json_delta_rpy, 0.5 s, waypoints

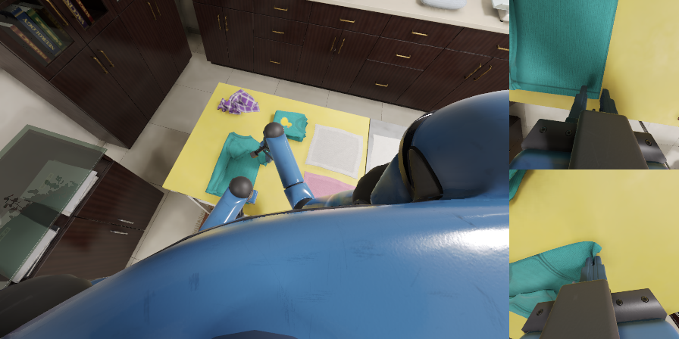R 456 -216 835, 0 0 -100, -91 -41 0, 4. L 302 -52 850, 10 -7 -99, -58 -82 0, 26. Base. Camera 85 -18 1647, 38 -13 -91, -31 -95 0

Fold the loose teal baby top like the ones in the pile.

{"right": {"position": {"x": 0.3, "y": -0.1, "z": -3.9}, "rotation": {"roll": 0.1, "pitch": 0.1, "yaw": 0.0}, "grip": 0.05}, "left": {"position": {"x": 0.1, "y": 0.1, "z": -9.3}, "rotation": {"roll": 0.0, "pitch": 0.1, "yaw": 0.0}}, "base": {"forward": 0.0, "left": 0.1, "turn_left": 0.0}}
